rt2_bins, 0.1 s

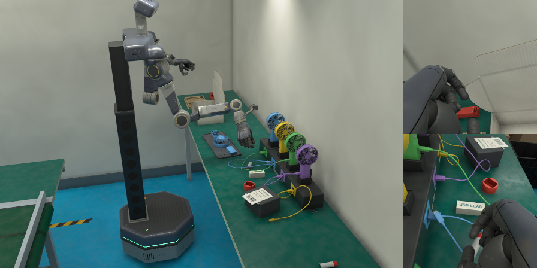R 538 -455 107, 44 -11 -89, -38 -92 -8, 4, tips 18 33 105, 18 61 106, 6 43 73, -10 40 65, -22 39 59. L 351 349 305, 44 -16 -88, -87 -34 -36, 17, tips 17 -25 106, 17 -70 108, 6 -44 74, -10 -41 66, -21 -39 60. Base. Camera -84 -2174 1051, 17 89 -43, 98 -21 -4

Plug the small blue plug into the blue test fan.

0 129 124 123 132 127 115 235 128 128 128 128 128 128 128 128 128 128 128 128 128 128 128 128 128 128 128 128 128 210 128 128 128 128 128 128 128 128 128 128 128 128 128 128 128 128 128 128
